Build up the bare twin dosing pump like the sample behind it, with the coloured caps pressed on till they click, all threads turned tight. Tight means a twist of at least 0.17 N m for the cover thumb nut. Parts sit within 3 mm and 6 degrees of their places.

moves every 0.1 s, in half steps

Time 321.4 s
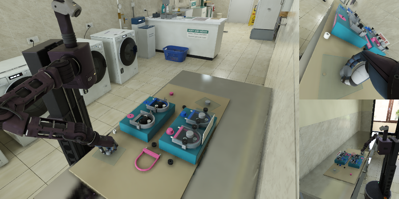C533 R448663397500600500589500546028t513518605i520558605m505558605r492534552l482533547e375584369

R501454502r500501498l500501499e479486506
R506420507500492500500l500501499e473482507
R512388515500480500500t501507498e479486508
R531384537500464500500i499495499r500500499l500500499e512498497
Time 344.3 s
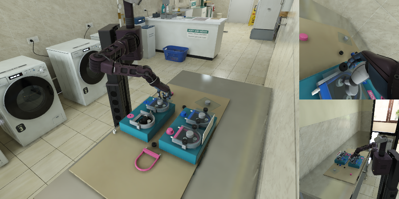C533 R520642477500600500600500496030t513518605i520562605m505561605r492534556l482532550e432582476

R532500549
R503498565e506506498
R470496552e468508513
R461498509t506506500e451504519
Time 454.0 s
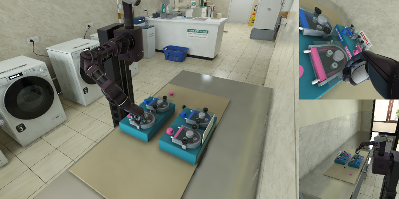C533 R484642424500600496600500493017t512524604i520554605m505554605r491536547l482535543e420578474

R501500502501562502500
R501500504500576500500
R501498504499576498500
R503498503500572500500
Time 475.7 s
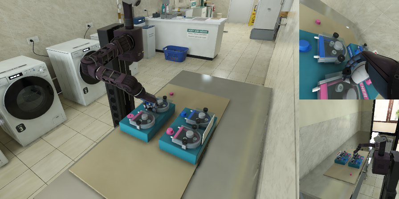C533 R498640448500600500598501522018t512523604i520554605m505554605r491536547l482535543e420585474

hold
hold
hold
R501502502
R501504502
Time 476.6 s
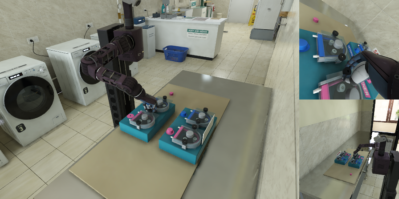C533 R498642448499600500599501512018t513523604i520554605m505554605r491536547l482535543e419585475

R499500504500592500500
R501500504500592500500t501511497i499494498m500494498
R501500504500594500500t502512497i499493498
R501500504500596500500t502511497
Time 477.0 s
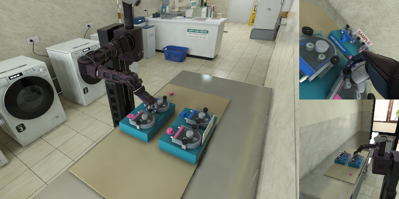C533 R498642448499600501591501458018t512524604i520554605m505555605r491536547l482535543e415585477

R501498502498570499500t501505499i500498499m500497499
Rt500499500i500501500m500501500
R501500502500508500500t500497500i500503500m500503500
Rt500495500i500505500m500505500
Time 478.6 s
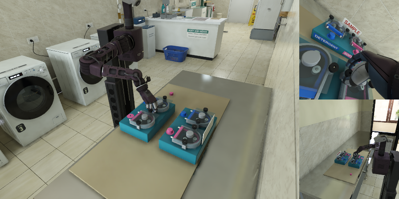C533 R500642450500600500568500426029t512519604i520560605m506560605r491534555l482533550e418584475

R499498527498500501500
R470500498e470518519
R450500460e455522527
R471502446m499497499
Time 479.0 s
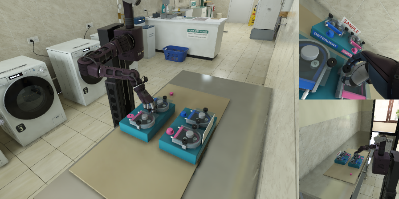C533 R495642447500600500568500427032t512519604i521563605m506562606r491534555l482533550e414586478

R512502460501500502500
R549498499
R557500534
R527498555
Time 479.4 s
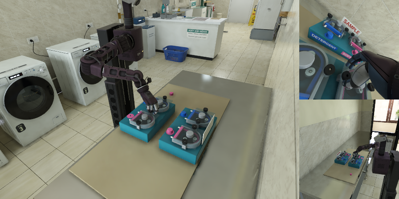C533 R502642448499600500568501427035t508513604i520561605m505561605r491534555l482533550e420584474

R493498550t508506501
R456498506
R440500462t501501500
R469502446
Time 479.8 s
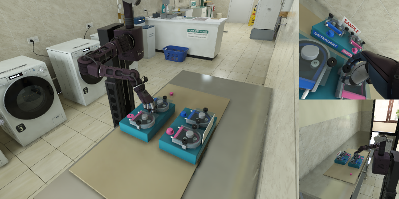C533 R495642447499600500568500427032t513519605i521564606m506562605r491534555l482533550e414585477

R512502460t499499500
R549498499
R557500534
R527498555
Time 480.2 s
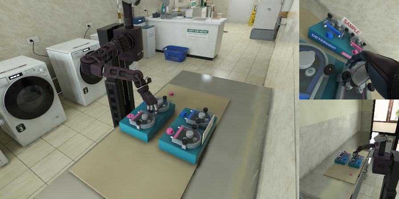C533 R502642448499600500568501427035t508513605i520561605m505561605r491534555l482533550e420583474

R493498550t507506500e476512511
R454500506e451524526
R440500462t501501500
R471500446
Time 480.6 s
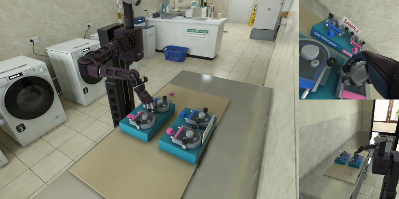C533 R495642447499600500568500427032t513518605i521564606m506562605r491534555l482533550e414586477

R514502459
R549500499
R557500534
R527498555
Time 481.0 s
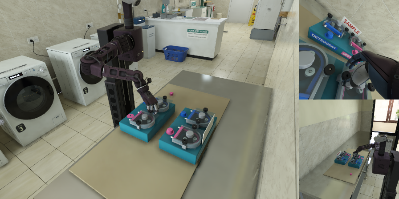C533 R502642448499600500568501427035t509513605i520561605m505561605r491534555l482533550e420584474

R493498550t506506500
R454500506
R441500464e450518528
R469500446e482512511
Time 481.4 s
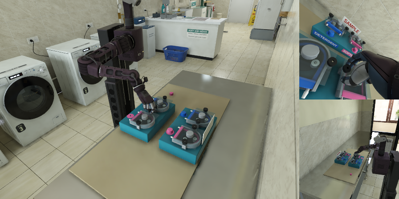C533 R495642447499600500568500427032t513518605i521564606m506562605r491534555l482533550e414585477

R514500459
R549500499
R557500536
R527498555t502501500
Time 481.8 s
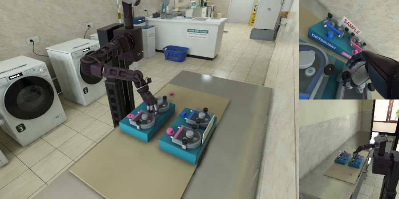C533 R502642448499600500568501427035t509513605i520561605m505561605r491534555l482533550e420584474

R493498550t507506500
R454500506
R440500462t500501500
R471502446
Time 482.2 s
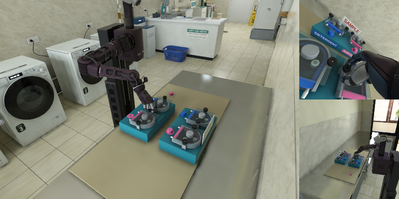C533 R495642447499600500568500427032t513518605i521564606m506562605r491534555l482533550e414585477

R514500459
R549498499
R556500537
R528500557
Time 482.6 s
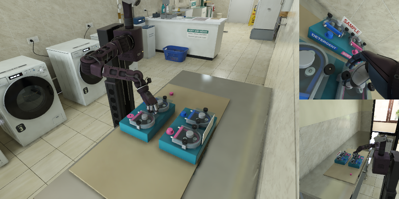C533 R502642448499600500568501427035t508514605i520561605m505561605r491534555l482533550e420583474

R493498552t508505500
R456500506e451520526
R442500462t501501500
R471502446t499500500
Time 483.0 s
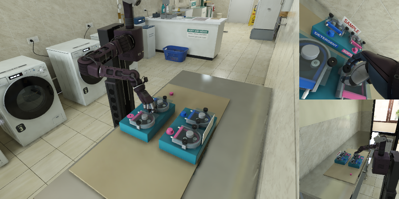C533 R495642447499600500568500427032t514518605i521564606m506562605r491534555l482533550e414586477

R512502460
R549498497
R556498532
R524498537
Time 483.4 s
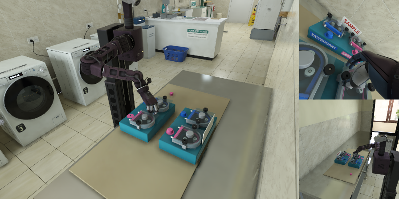C533 R502642447499600500568501427036t508512605i520561605m505561605r491534555l482533550e420583474

R491498521t507506500
R479500506t504505499
R485500500t501502500
hold
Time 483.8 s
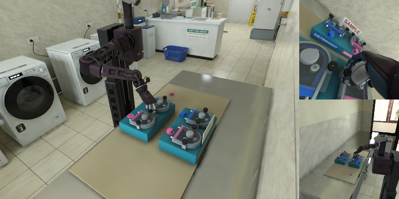C533 R499642448499600500568500427030t513518604i520561605m505561605r491534555l482533550e418584475

Rt499499500
hold
hold
hold
R506500507499500498500
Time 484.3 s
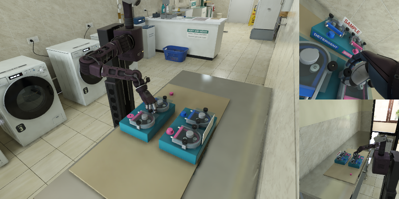C533 R499642448499600500568500427031t512518604i520561605m505561605r491534555l482533550e418584475

R512500513
R509500525
R497498528
R468498498
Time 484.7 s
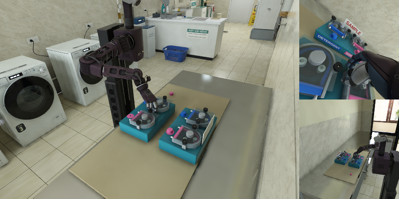C533 R500642452500600500568500427031t512517604i520561605m506562605r491534555l482533550e418584475

R450500460e459516524
R471502446e484512510
R511502458
R549498497
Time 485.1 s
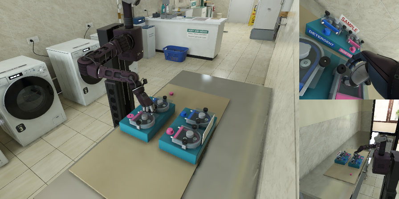C533 R497642443500600500568500427031t512517604i520561605m505561605r491534555l482533550e415585477

R557500534
R530498556500500500500
R493498550t507506500
R454500506
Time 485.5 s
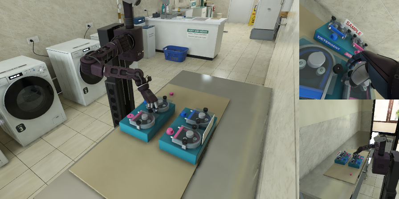C533 R500642452500600500568500427031t513517604i520561605m505561605r491534555l482533550e419584475

R440500462t501501500
R471500446
R514500459
R549500499
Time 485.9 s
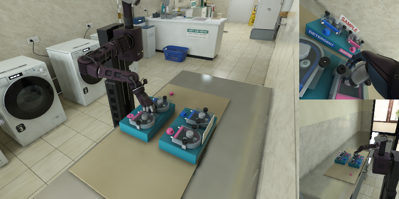C533 R497642443500600500568500427030t513518604i520561605m505561605r491534555l482533550e416585476

R556500537
R528498557
R493498550t506506500e478512510
R454500506t502503500e451520526
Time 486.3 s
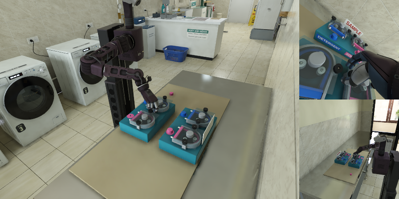C533 R500643452500600500568500427031t513518604i520561605m505561605r491534555l482533550e419584475

R440500462e450518528
R471500446e486502508
R514502459e524496487
R549498499e545488475
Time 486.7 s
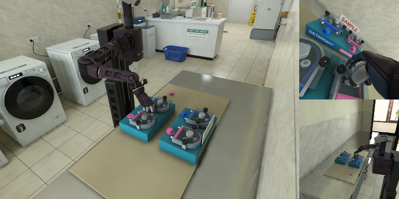C533 R496643444500600500568500427030t513518604i520561605m505561605r491534555l482533550e416585477

R555498535
R527500555
R493498550
R456500506
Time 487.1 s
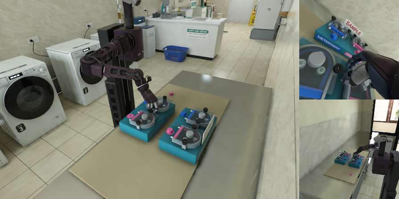C533 R500642452500600500568500427031t513518604i520561605m505561605r491534555l482533550e419584475

R440500462
R469502446
R512502460
R549500499
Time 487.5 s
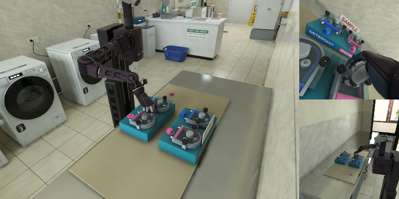C533 R497643444500600500568500427030t513518604i520561605m505561605r491534555l482533550e416585477

R557500534
R527498555
R493498550
R455500508e453518525
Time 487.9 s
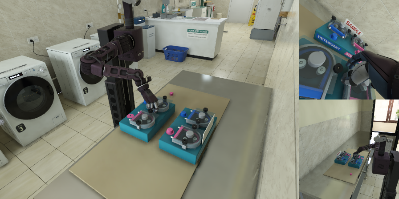C533 R500643452500600500568500427031t513518604i520561605m505561605r491534555l482533550e419584475

R440500462e452518528
R471502446e482510511
R513502457
R549498497
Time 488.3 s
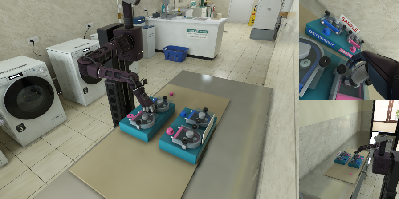C533 R497643443500600500568500427030t513518604i520561605m505561605r491534555l482533550e416585477

R556498532
R524498537t502501500
R492498523t510505500
R481498507t506505500
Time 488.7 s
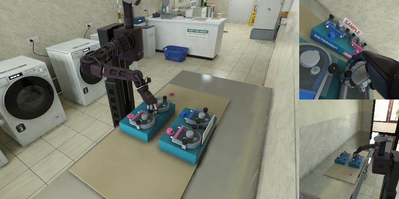C533 R500643449500600500568500427031t513517604i520561605m505561605r491534555l482533550e419584475

R486500502t501501500
R496500501
hold
hold
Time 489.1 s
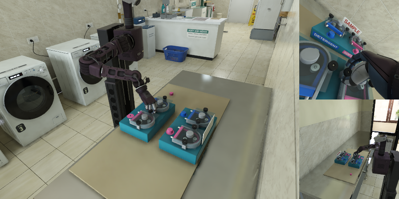C533 R499643448500600500568500427030t513518604i520561605m505561605r491534555l482533550e417584476

R498500501500464500500
R496500499501426502500t500506499i500498499m500497499
R495498495500410500500t499504500i500496500m500495500
R499498496499412498500t500504500
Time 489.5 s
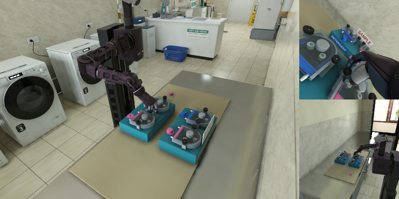C533 R498643448499600501591501459024t513522604i520559605m505558605r491534555l482533550e415584477

R504498499499428498500t500502501i500497501m500496501
R505498503499458498500t500503500i500496500m500495500
Rt500504500i500495500m500495500
Rt500499500i500494500m500500499
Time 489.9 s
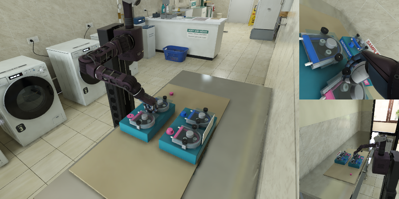C533 R499643448500600500600500490020t513522605i520555606m505554606r491534555l482533550e417583476

R499500504501514502500t500505499i499498500m500497499
R499500504501544502500t501517495i499493498m500492497r500500499l500500499
R499500502501568502500t502523492i498491496m499489495r500500497l501500498
R499500504500576500500t504524491i498489495m499487494
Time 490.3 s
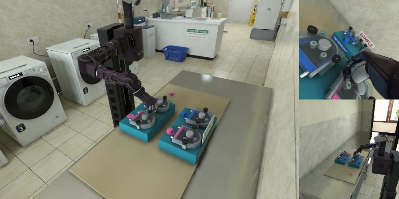C533 R498643448499600501591501459016t510525604i520554605m505554605r491534553l482533549e416583476

R501498502500580500500t506525490i498487495m499486494l501501498
R501498502498582501500t508525489m500485493r500500498l501500498
R500498500498582499500t510526489i497487495r500500498
R500496500498582499500t511526489m499484493r500500498l500500498
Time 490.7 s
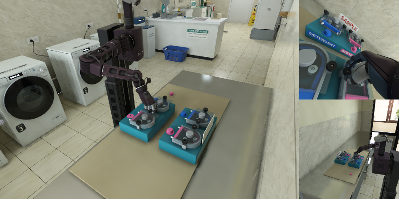C533 R499643448500600500556500417014t506526603i521552605m506554605r492533551l483533546e419582475

R501496502499566498500t507515496i498493498m499491497r500500499l500500499
R501496502500538500500t501502500i501499500m499499500r500500501l500500501
R500498500500514500500t502498500i501503500m500502500
Rt503496500i501505500m500504499
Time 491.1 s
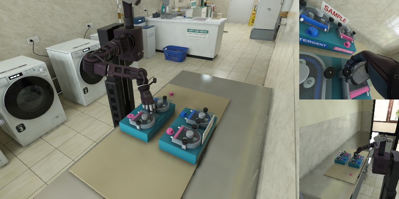C533 R498643447500600500535500406018t505524604i521554605m505555606r492533552l482533547e424581472

Rt503496500i500505500m500504500
R501498504
Rm500502500
Rt502499500r500500502l500500501
Rt504499501i499501501
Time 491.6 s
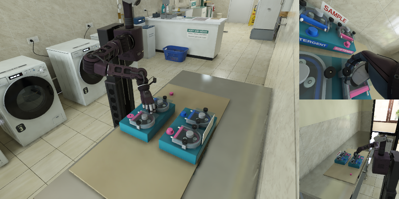C533 R498643448500600500535500406025t507521604i521558605m505559605r492533552l482533547e424581472

Rt504499501i499501500l500500501
R502500501500482500500t503499501i499501500r500500502l500500501
R502500501501442502500l500500501e463512516
R501500502501412502500l500500501
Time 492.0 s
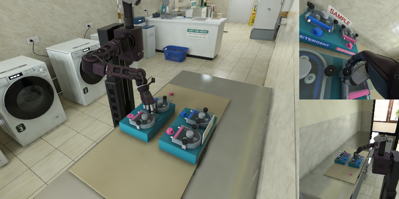C533 R499643448499600500550501414027t512519605i520559605m505560605r492533555l482533549e421582474

R499498502500404500500t501500500l500500501
R499498502501406498500t501506500i500496500m500495500
R501498502499410498500
R502498499499412498500t500506500i500496500m500495500
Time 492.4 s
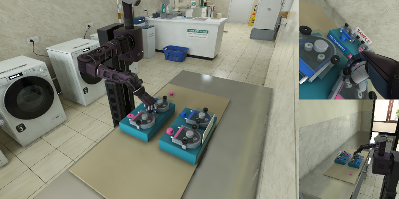C533 R498643448499600501592501462021t513523605i520557605m505557605r492533555l482533550e416582476

R502498501499434498500t500505500i500495500m500501500
R503498503499466498500t500506498i499498499m500497499
Rt500518494i499493498m500492497r500501498l501500499
Rt501528488i498489496m499487495r500500497l501500498
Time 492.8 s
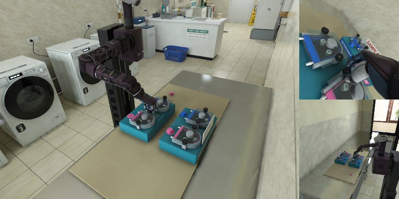C533 R498643448500600500600500491018t515524605i520555605m505555605r492534555l482533549e417582476

R502500501501520502500t501529487i498487496m499487494
R502500501501550502500t500529487i498487495m499486494r500500498l501500498
R502498501498572501500r500500498l501500498
R502498501498580501500i498488496r500500498
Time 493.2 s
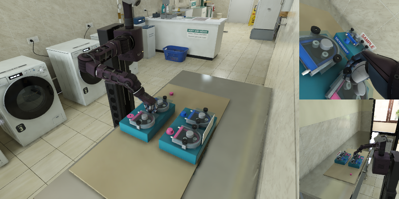C533 R498643448499600501595501470016t512526604i520553604m505555605r492534552l483533547e416581476

R502500499500582500500r500500498l500500498
R501498496500582500500t508528487i498490497m500484493r500500498l500500498
R498498494498582501500
R497498495498584501500t514528487i499493497m498482492r500501498l500501499
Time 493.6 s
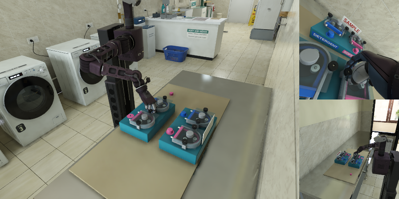C533 R499643449500600501561501421014t504526603i520550604m507556605r492533549l482533545e419581474

R497498495498566501500
R495498497498536501500t517528488l500501499
Rt519528488r499501499
hold
